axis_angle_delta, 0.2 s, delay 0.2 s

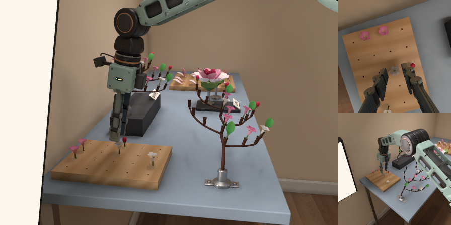R 721 -172 92, 18 -2 -98, -3 -100 2, 35. Base. Camera 472 582 401, 14 -94 -31, -99 -15 1

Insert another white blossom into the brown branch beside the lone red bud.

position: 0.0 0.1 -0.4; rotation: 0.39 -0.34 0.86 0.3
base: 0.0 0.0 0.0
